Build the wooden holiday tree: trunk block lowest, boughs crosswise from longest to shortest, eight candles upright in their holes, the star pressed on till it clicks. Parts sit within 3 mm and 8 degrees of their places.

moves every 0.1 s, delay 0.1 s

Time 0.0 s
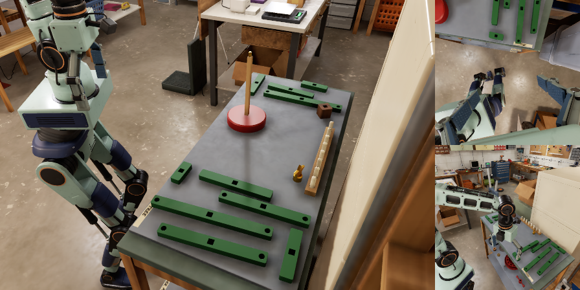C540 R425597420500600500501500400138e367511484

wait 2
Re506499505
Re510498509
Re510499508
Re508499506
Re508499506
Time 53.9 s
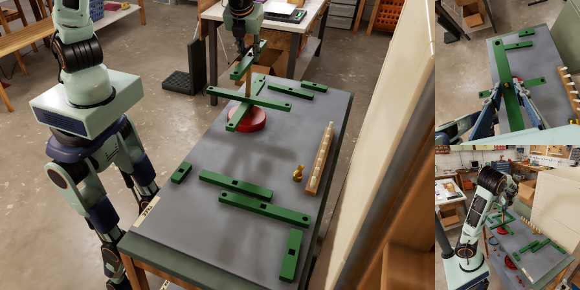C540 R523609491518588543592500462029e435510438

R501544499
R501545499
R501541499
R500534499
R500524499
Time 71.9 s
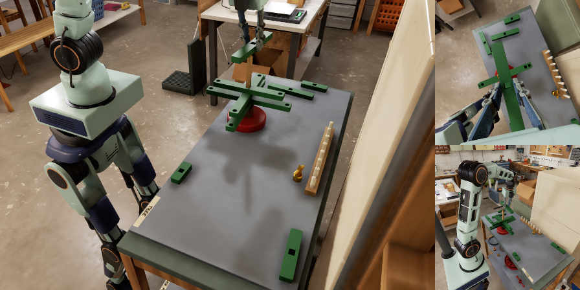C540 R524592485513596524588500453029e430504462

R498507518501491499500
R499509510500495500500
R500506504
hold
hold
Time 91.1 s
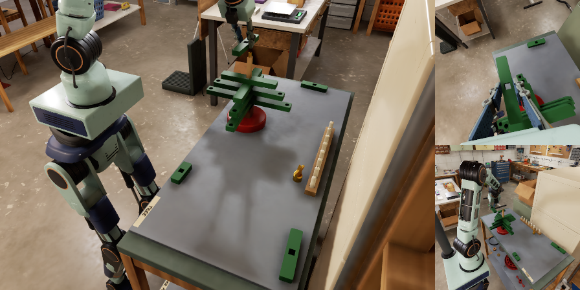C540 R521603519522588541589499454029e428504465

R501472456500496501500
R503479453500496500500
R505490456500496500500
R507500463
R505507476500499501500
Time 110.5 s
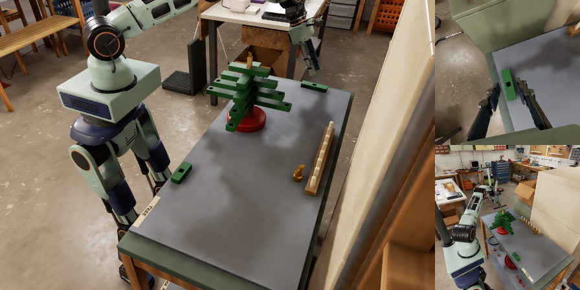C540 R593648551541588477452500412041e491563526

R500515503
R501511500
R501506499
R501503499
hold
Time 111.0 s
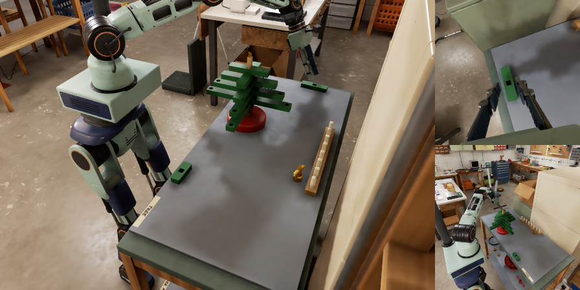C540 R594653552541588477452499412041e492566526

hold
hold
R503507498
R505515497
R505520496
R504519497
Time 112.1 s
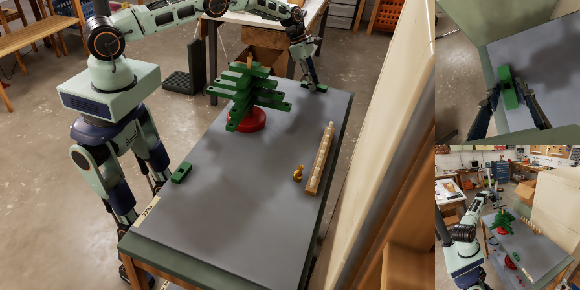C540 R596664550541588477452499412041e494575527

R500500500500500500479
hold
hold
hold
hold
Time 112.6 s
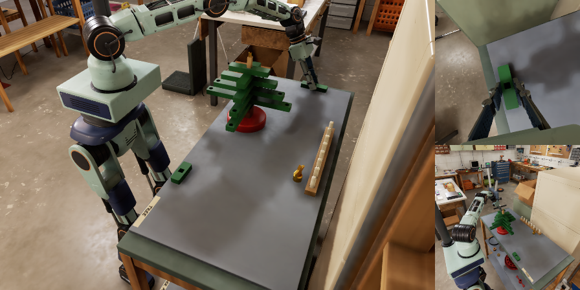C540 R596664551541588477452499412029e494575527

hold
R500499500
R500492500
R499482499
R495472493500504500500
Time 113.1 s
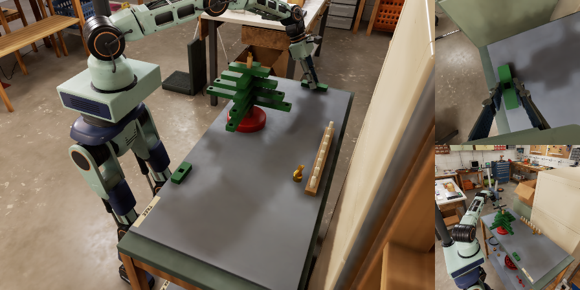C540 R596660550542588477452499412029e493572526

R489465487500509500500
R484460481500514500500
R480458476500518501500
R478459473500519501500
R477462472499519501500
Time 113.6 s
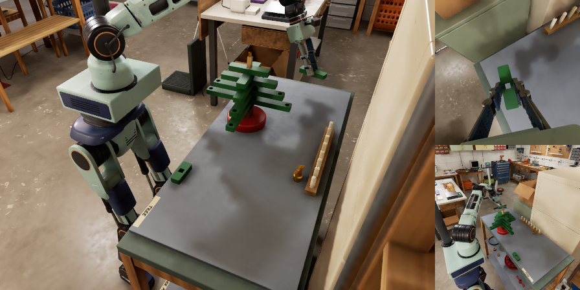C540 R587639540535588468431501427029e488553524

R475463471499520501500
R473465471500520501500
R472468469500519501500
R472470468499519501500
R472471467499519501500
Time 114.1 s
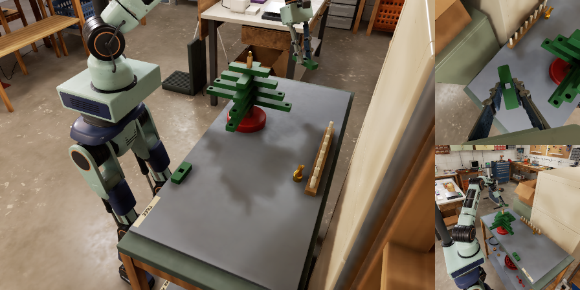C540 R573621523522588458410501456029e480537519

R470472467500520501500
R469473467500520501500e487478484
R468473468500520501500
R468475470500519501500
R466476472499519501500
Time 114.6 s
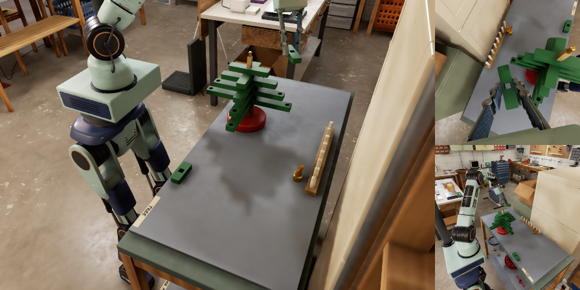C540 R556606506505588454401501490029e471524511

R465477475499519501500
R463479479500519501500
R461482483500520501500
R459484487500519501500
R463488491500516501500
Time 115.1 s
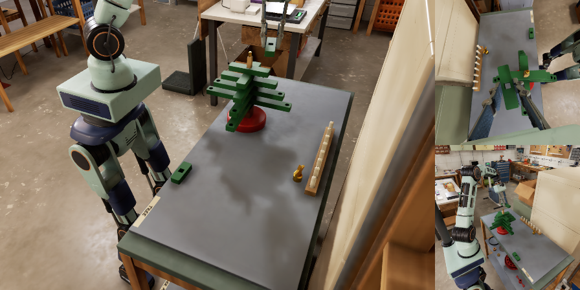C540 R536595495489588455403501525029e460515506

R469493494500514501500
R479500496499510501500
R489505498500506501500
R495505500
hold
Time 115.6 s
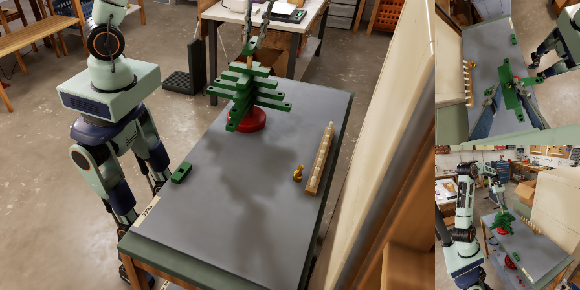C540 R525595493481588457408500540029e455512504

R500500500
hold
hold
R498505499499500501500
R497511499498500501500
R498514499
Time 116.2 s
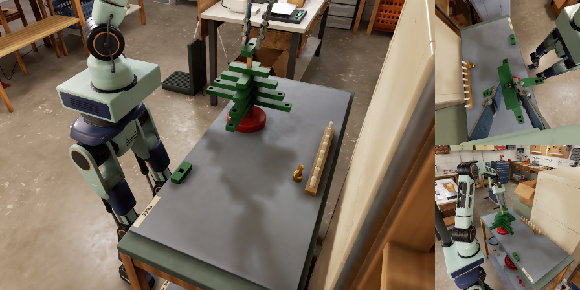C540 R525597493480588456408500540029e456512504

R499515500
R499515500
R500516500
R500516499
R500515499
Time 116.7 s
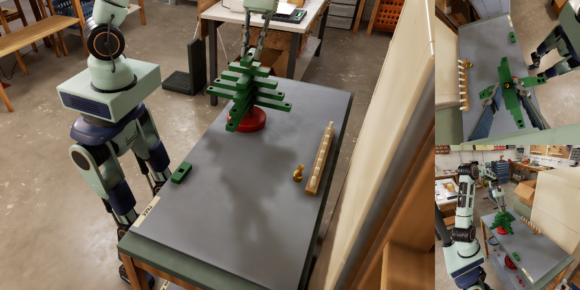C540 R524606493480587456408500540029e458514506

R500513500
R500511500500500500512
R500506500
hold
hold
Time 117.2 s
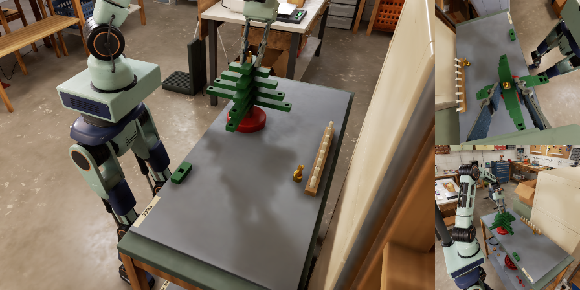C540 R524610493480587456408500540041e460514506

hold
hold
R501492503
R503482506
R502471505502500499500
R498466498503501498500
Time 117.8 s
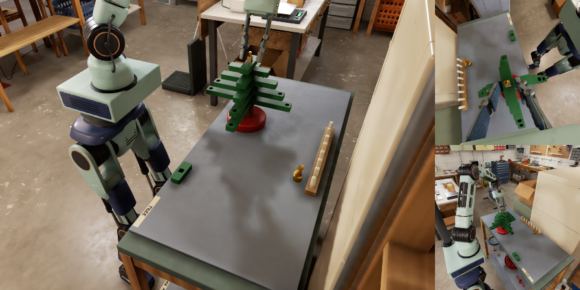C540 R525603495481588457408500540041e458513505

R488473482505501497500
R478487469507501497500
R473504463507501498500
R472516463505501498500
R473525466503501499500
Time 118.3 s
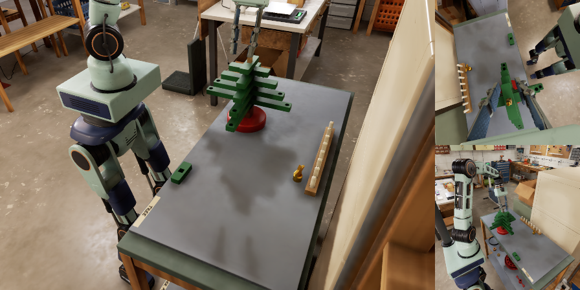C540 R514599480485593467409500541041e443505495

R473529468503501499500
R474531470503501499500
R474533472502501499500
R475535473502501499500
R475536473
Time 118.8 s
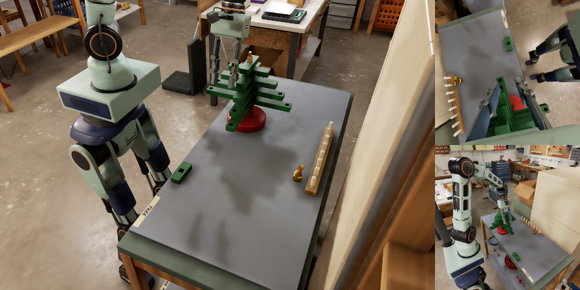C540 R500617463486595472410500543041e437503489

R476536474502500499500
R476536476502500499500
R478532478
R482527481501500499500
R487521486
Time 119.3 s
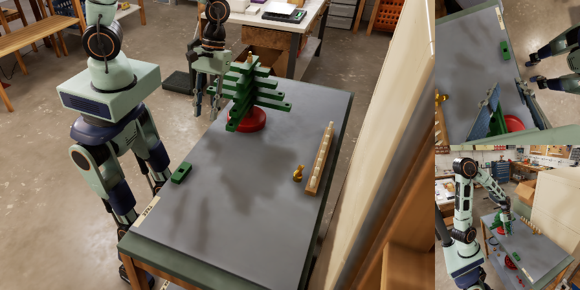C540 R488635451487596475410499543041e440504487

R491515491
R496508496
hold
R500500500
hold
B500499500
B500495500
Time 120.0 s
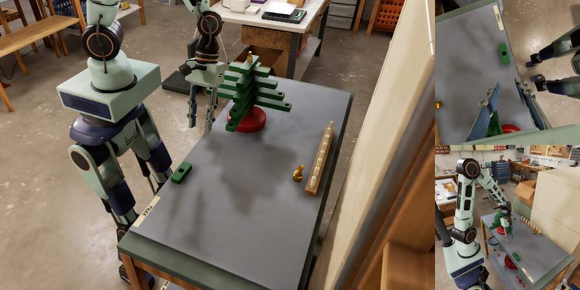C540 R486640448488596475410500543041e443504486

B499489500
B498481500
B497474500
B497470500
B497469500
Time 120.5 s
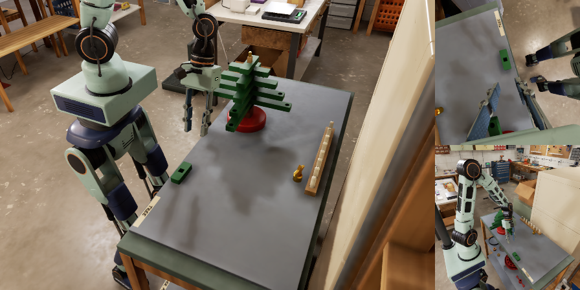C540 R481640440488596475410500543041e437504477

B497470500
B497474500
B498479500
B499486500
B500493500
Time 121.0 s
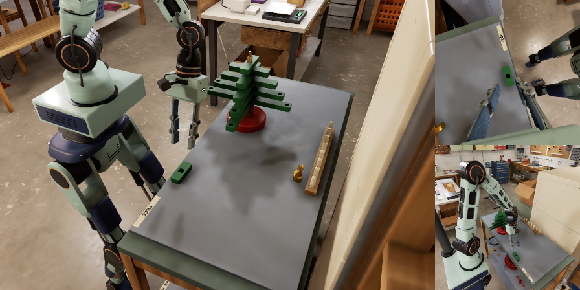C540 R474640428488596475410500543041e431504465

hold
hold
hold
hold
R500509501
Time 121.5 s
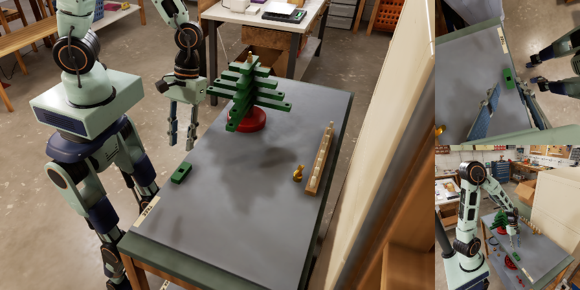C540 R474640427488596475410500543041e431504465

R501519502
R501526502
R500526501
R499521499
R499515498
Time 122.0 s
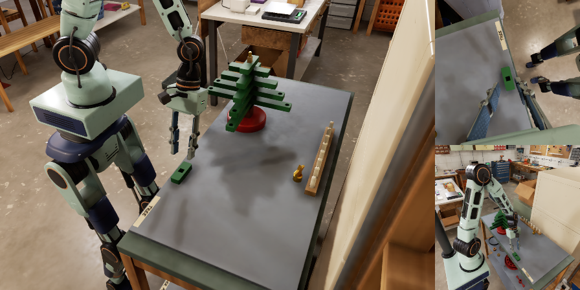C540 R474651427487596475410499543041e442509466

hold
R500502500
hold
hold
hold
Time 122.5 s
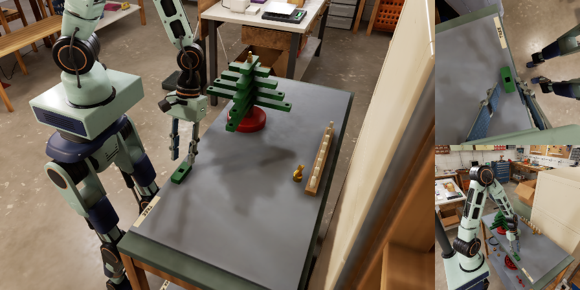C540 R474654427488596475410500543041e444510466

R498507496
R496515493500501500500
R496519493
R497519495
R498516498
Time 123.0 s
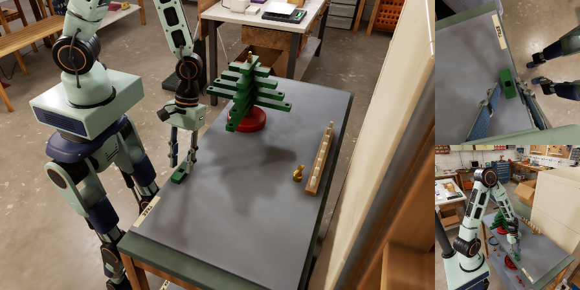C540 R472661424487596475410499544041e451514465

R499512500
R500507500
hold
R500501500500500499490
R500501500500500500490
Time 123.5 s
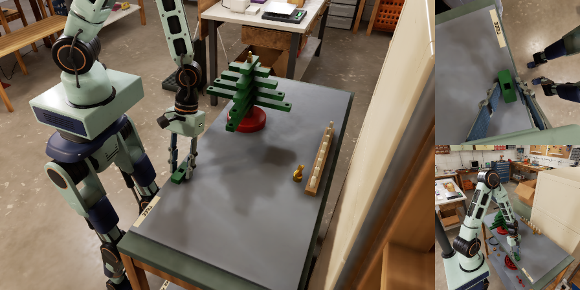C540 R472664424488596475410500544040e454516465

R501501500500500500490
R501501499500500500489
hold
hold
R501500500
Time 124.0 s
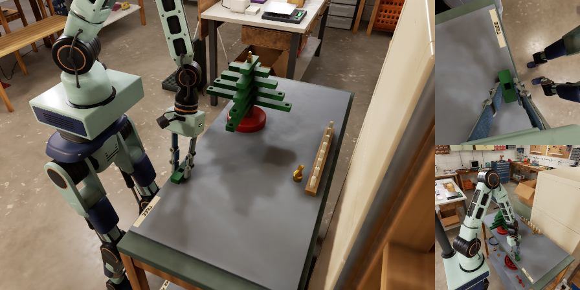C540 R472664424487596475410500544029e454516465

R501493500
R501483501500499500500
R504473506500495500500
R511467513500491500500
R517463520500486500500
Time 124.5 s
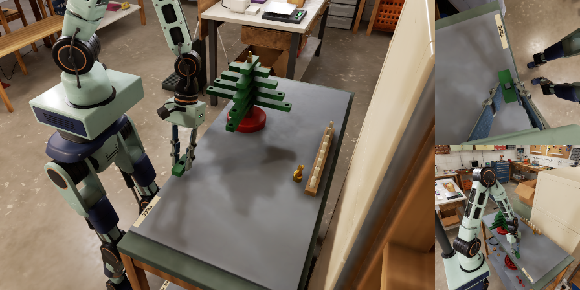C540 R474653427490596474407500537029e443510466

R520461524500483501500
R521461526500482501500
R521463527500481500500
R522465527500481500500
R522464527500481500500
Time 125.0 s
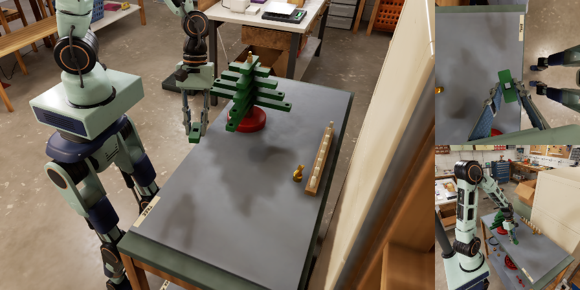C540 R485633441499596472400500504029e425503468

R521466526500482501500
R521468526500482501500
R522469526500482500500
R521469526500482500500
R521470527500481500500
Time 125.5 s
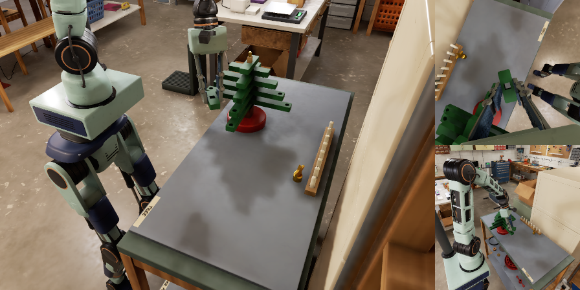C540 R497615455508596473405500470029e417501468

R521472527500481500500
R521473527500482500500
R521475527501482500500
R520479526501482500500
R520481527500481500500
